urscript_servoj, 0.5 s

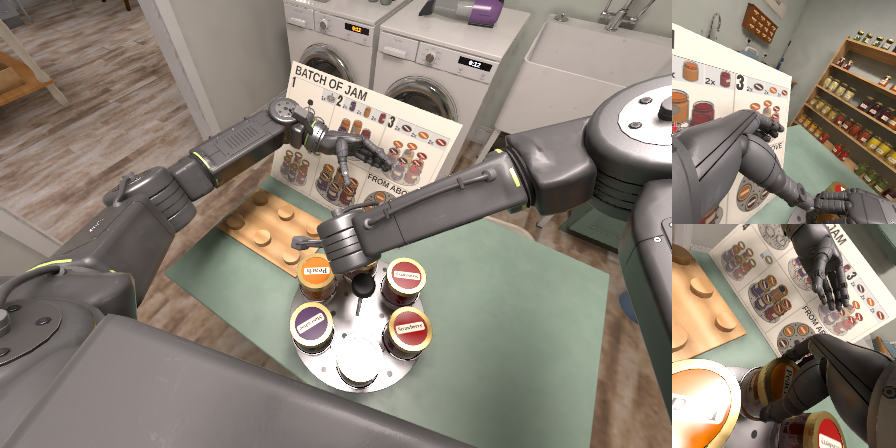R joints 100 -2 -120 113 55 -78 124, 401 71 108, -2 -5 -100, 100 0 -2, 69, tips 11 1 105, 18 81 107, 5 84 105, -11 82 102, -23 80 90. L joints 54 36 -56 68 133 -70 -8, 533 88 191, -62 -70 -34, -75 67 -1, 81, tips 12 10 103, 18 -89 104, 4 -90 106, -11 -90 102, -24 -88 86. Torso joints 791. Base. Camera 123 24 600, 54 17 -82, 30 -95 0
servoj([1.7491, -0.0313, -2.0893, 1.9731, 0.9667, -1.3654, 2.1679]) # right
rq_move(36) # right
set_thumb([0.011, 0.001, 0.105]) # right
set_index([0.018, 0.081, 0.107]) # right
set_middle([0.005, 0.084, 0.105]) # right
set_ring([-0.011, 0.082, 0.102]) # right
set_little([-0.023, 0.080, 0.090]) # right
servoj([0.9505, 0.6261, -0.9767, 1.1837, 2.3281, -1.2191, -0.1402]) # left
rq_move(0) # left
set_thumb([0.012, 0.010, 0.103]) # left
set_index([0.018, -0.089, 0.104]) # left
set_middle([0.004, -0.090, 0.106]) # left
set_ring([-0.011, -0.090, 0.102]) # left
set_little([-0.024, -0.088, 0.086]) # left
set_torso([0.791])
set_base([0.000, 0.000, 0.0000])

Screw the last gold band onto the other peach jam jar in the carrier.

servoj([1.8285, -0.0057, -2.0463, 2.0250, 1.0321, -1.3683, 2.1602]) # right
rq_move(0) # right
set_thumb([0.013, -0.010, 0.103]) # right
set_index([0.018, 0.089, 0.105]) # right
set_middle([0.004, 0.089, 0.105]) # right
set_ring([-0.011, 0.090, 0.102]) # right
set_little([-0.024, 0.089, 0.086]) # right
servoj([0.9494, 0.6275, -0.9762, 1.1857, 2.3285, -1.2187, -0.1402]) # left
set_ring([-0.011, -0.089, 0.102]) # left
set_little([-0.023, -0.088, 0.086]) # left
set_base([0.000, 0.000, 0.0001])
